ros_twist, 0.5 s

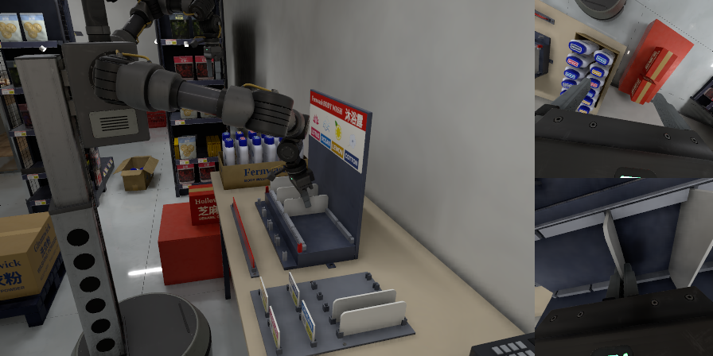R 585 -315 86, 28 -6 -96, 21 98 0, 3. L 494 343 449, 0 0 -100, 0 100 0, 110. Base. Camera 25 -1207 607, 39 84 -38, 90 -43 -1

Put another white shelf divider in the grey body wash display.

right_twist: {linear: {x: 0.000, y: 0.000, z: 0.000}, angular: {x: 0.00, y: 0.00, z: 0.00}}
right_gripper: {position: 0.016}
left_twist: {linear: {x: 0.000, y: 0.000, z: 0.000}, angular: {x: 0.00, y: 0.00, z: 0.00}}
left_gripper: {position: 0.110}
cmd_vel: {linear: {x: 0.000, y: 0.000}, angular: {z: 0.000}}
